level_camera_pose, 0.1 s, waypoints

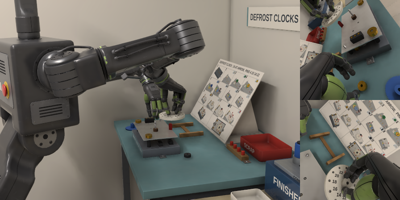R 70 376 1343, 0 100 1, 79 0 61, 15, tips 15 31 124, 24 62 125, 5 61 125, -10 43 56, -22 42 51. L -1 455 1559, 1 100 0, -48 0 88, 31, tips 15 -24 124, 24 -70 125, 6 -70 125, -10 -40 66, -22 -39 60. Base. Camera 514, -1 24 97, 100 3 0
R517594586500600501579500561015t500500500i500500500m500500500r500500500l500500500 L500614640501600500452500588031t500500500i500500500m500500500r500500500l500500500 B500500500

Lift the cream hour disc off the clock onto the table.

R535596587500600501580499560001t501517495i498492497m500491496r500499500l501500500 L500614640501600500452500588030i500499500r500500499l501499499
